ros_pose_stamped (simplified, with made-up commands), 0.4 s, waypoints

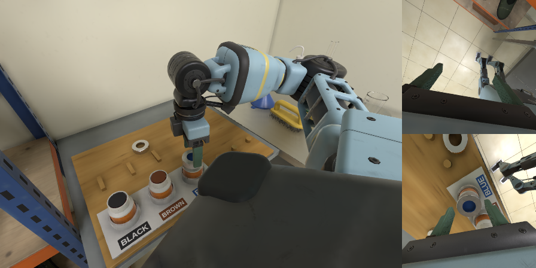R 348 -342 110, -1 0 -100, -81 58 1, 66. L 261 344 294, 0 0 -100, 0 -100 0, 110. Base. Head -56 40. Camera 141 -71 455, 43 -64 -64, -83 -55 0
right_pose: {position: {x: 0.3482, y: -0.3421, z: 0.1100}, orientation: {x: 0.457, y: -0.890, z: -0.003, w: 0.003}}
right_gripper: {position: 0.0660}
left_pose: {position: {x: 0.2610, y: 0.3444, z: 0.2941}, orientation: {x: -1.000, y: 0.000, z: 0.000, w: 0.000}}
left_gripper: {position: 0.1100}
base: {forward: 0.0000, left: 0.0000, turn_left: 0.000}
head: {pan: -0.983, tilt: 0.693}

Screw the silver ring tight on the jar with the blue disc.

right_pose: {position: {x: 0.3481, y: -0.3419, z: 0.1101}, orientation: {x: 0.457, y: -0.889, z: -0.002, w: 0.003}}
right_gripper: {position: 0.0400}
left_pose: {position: {x: 0.2610, y: 0.3445, z: 0.2941}, orientation: {x: -1.000, y: 0.000, z: 0.000, w: 0.000}}
base: {forward: -0.0001, left: 0.0000, turn_left: 0.000}
head: {pan: -0.977, tilt: 0.692}
